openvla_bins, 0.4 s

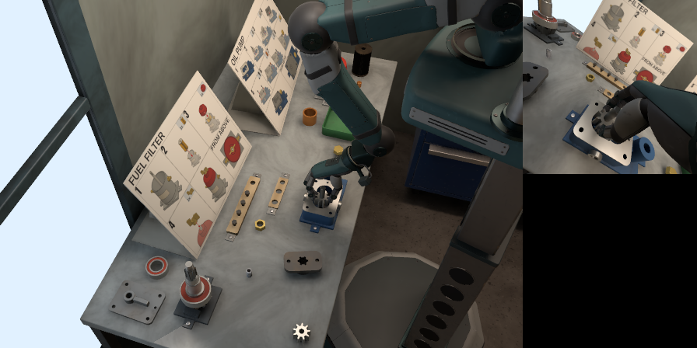R 163 60 1415, -3 76 65, -94 -24 23, 27, tips 14 26 124, 23 68 125, 6 68 125. Camera 1207, -2 -64 -77

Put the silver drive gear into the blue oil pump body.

128 129 129 128 128 128 33 128 128 128 128 128 128 128 128 128
